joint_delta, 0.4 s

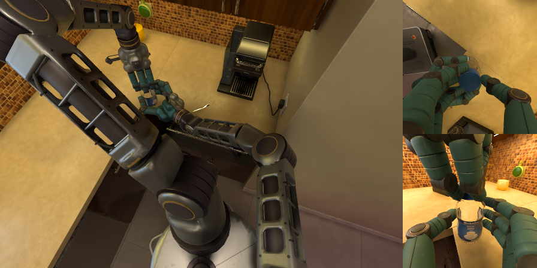R joints -47 110 37 67 107 30 -95, 70 851 80, -37 92 -14, 93 38 0, 69, tips 0 -49 231, 37 48 234, 0 48 234, -37 49 235. L joints -43 -35 -108 100 -49 55 -149, 66 859 169, 0 0 -100, 14 99 0, 59, tips 0 44 231, 37 -14 235, 0 -43 234, -37 -27 234. Torso joints 239. Camera 0 67 1007, 21 42 -88, 90 -44 0

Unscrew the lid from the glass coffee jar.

R501503501501510501489485t500521495i500487498m500488497r500487498 L466550423502576456854486t500478493i500514495m500510498r500510497
